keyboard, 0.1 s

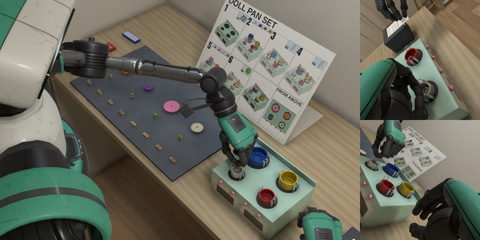R 273 892 536, 4 86 50, 7 -50 86, 12, tips 15 33 124, 21 60 125, 4 61 125, -12 61 122, -28 63 109. L 139 920 755, 0 100 -1, -64 1 77, 0, tips 18 -41 106, 20 -52 108, 7 -44 68, -10 -41 61, -22 -40 55. Base. Camera 1029, 0 71 70, 100 0 0

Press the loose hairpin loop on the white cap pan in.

L> f2
